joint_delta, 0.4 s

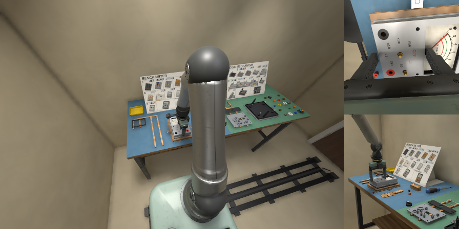R joints 2 26 -4 127 4 28 -99, 438 -41 69, 0 0 -100, 100 0 0, 91. Torso joints 518. Base. Head -14 48. Camera 9 131 727, 64 -16 -75, -24 -97 0

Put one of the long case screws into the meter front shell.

R502482499495496523499500 B500500500
